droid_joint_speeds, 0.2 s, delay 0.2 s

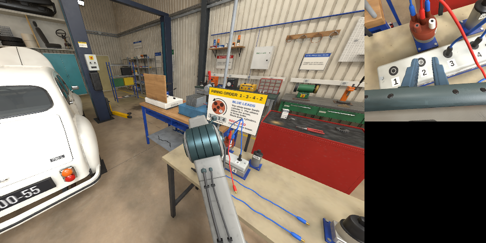R joints -23 35 -31 83 -31 45 78, 708 -104 195, 37 -61 -70, -86 -51 0, 23. Torso joints 432. Base. Camera 17 146 655, 90 -3 -43, -4 -100 0

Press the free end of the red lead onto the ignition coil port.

[0.28, -0.55, 0.41, 0.37, 0.41, 0.29, -1.01, 0.79, 0.000, 0.000, 0.000, 0.00]
